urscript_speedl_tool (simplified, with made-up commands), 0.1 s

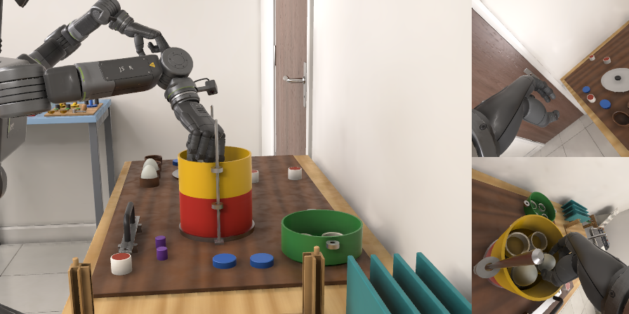R -73 315 1173, -15 98 -13, 74 2 -67, 20, tips 15 23 124, 15 72 125, 6 45 63, -10 42 56, -22 42 51. L -248 156 1875, 26 97 -3, -96 26 8, 25, tips 15 -27 125, 23 -66 125, 7 -67 125, -10 -40 66, -22 -39 59. Base. Camera 456, 0 24 97, 100 2 0

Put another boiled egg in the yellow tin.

right: speedl(in_tool([0.000, 0.000, 0.000, 0.00, 0.00, 0.00]), a=5)
right: rq_move(197)
right: set_thumb([0.000, 0.000, 0.000])
right: set_index([0.000, 0.015, 0.001])
right: set_middle([0.000, 0.000, 0.000])
right: set_ring([0.000, 0.000, 0.000])
right: set_little([0.000, 0.000, 0.000])
left: speedl(in_tool([0.000, 0.000, 0.000, 0.00, 0.00, 0.00]), a=5)
left: rq_move(189)
left: set_thumb([0.000, 0.000, 0.000])
left: set_index([0.000, 0.000, 0.000])
left: set_middle([0.000, 0.000, 0.000])
left: set_ring([0.000, 0.000, 0.000])
left: set_little([0.000, 0.000, 0.000])
set_base([0.000, 0.000, 0.00])
